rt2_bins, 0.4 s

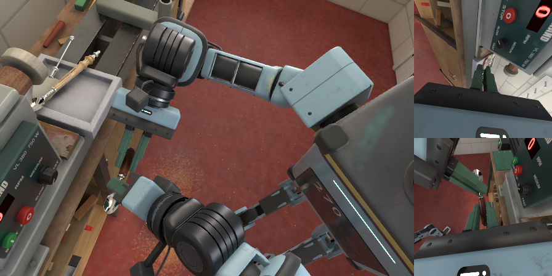R 489 -303 308, 56 44 -70, 73 -66 17, 15. L 522 -268 307, 31 -73 -60, 38 -49 79, 5. Camera 556 -113 798, -40 -30 -87, -84 50 22

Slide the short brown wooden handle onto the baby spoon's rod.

0 134 134 130 128 128 128 255 128 128 128 128 128 128 255
